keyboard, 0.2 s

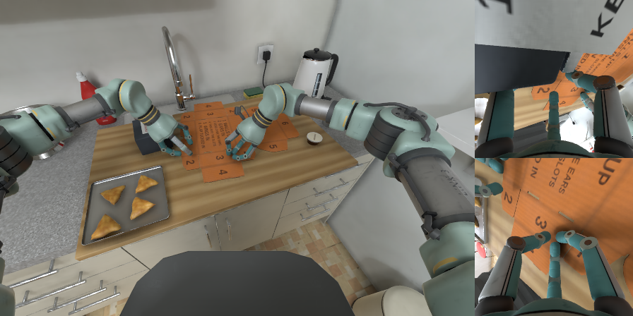R -13 476 466, -54 84 -7, 83 55 12, 10, tips 0 -14 147, 11 6 146, -9 8 145. L -180 468 481, 46 89 7, 32 -23 92, 45, tips 0 30 147, 27 -17 146, -26 -15 147. Base. Head 0 47. Camera 527, 0 73 68, 100 0 0

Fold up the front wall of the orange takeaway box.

R> z20 index 0 1 0 middle -1 0 0 L> r4 l1 x1
